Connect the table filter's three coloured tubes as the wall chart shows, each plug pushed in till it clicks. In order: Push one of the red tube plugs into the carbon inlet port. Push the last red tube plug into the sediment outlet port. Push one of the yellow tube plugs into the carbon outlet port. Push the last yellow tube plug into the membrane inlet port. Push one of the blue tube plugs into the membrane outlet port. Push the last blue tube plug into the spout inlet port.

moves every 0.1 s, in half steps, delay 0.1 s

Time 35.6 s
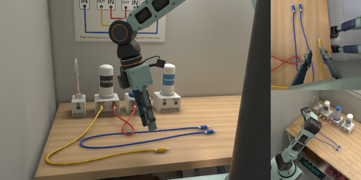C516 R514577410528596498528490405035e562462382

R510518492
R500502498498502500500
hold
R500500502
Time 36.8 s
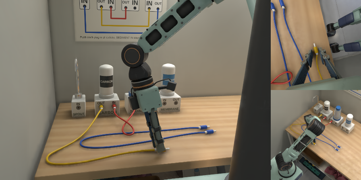C516 R520592408527596494522488403027e564468387

R502502500
hold
hold
hold
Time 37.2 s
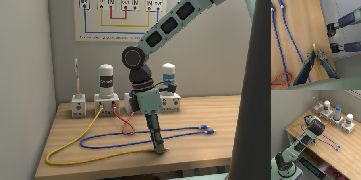C516 R520592408527596494522488403014e564468387

R501484502500496500500
R504456509502488500500
R509438529502470500500e522472470
R520436561504446501500e533480473
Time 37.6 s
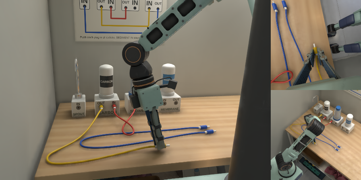C516 R520586410527596497529489405013e566464383

R529452590504432501500e542494481
R532476603506426501500e547508495
R533492609506424501500e552520505
R534498611505424503500e556528506
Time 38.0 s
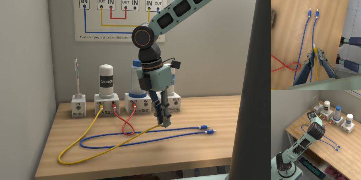C516 R527578429522597513573492432013e577465381

R533500609505426505500e562538507
R533502609505426505500e565548512
R529508610503424505500e561562521
R520518610503426505500e553578529
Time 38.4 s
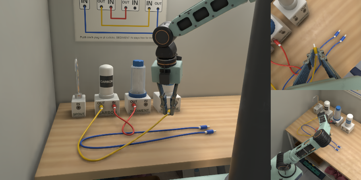C516 R534578453507597524598497481013e590476384

R511526597503440505500
R502530577503464503500
R494522548502484500500
R495512521
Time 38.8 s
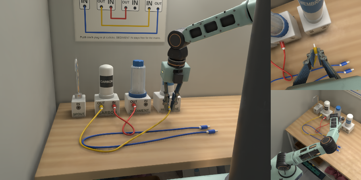C516 R536583472495597525598500518013e593489391

hold
R500500498502500500500
hold
hold
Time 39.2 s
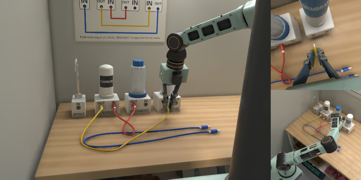C516 R535584474495597526598500519013e593489391

R502498519500498500500
R503496538
R501498539498498500500
R499500531e488522516
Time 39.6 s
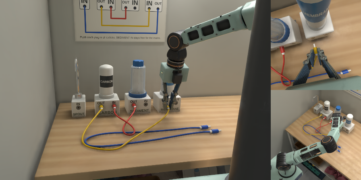C516 R536583479495597525598500520013e590492394

R498500526502500500500
R496498526
R494498525504500501500
R495498530
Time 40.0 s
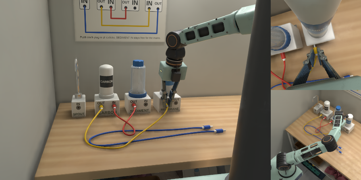C516 R535583484494597525598500521013e588496396

R496498526
R496498526506500499500
R497498520
hold
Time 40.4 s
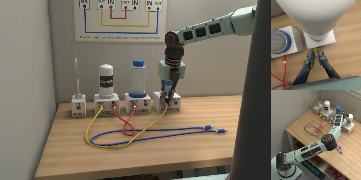C516 R535583486495597524598500521013e586497398

hold
R498500508506500501500
R500500498504500501500
R501500496
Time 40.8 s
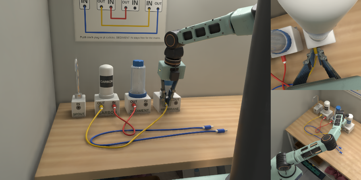C516 R535583486495597525598500521013e587495397

R501500496
hold
hold
R501500496498500500521
hold
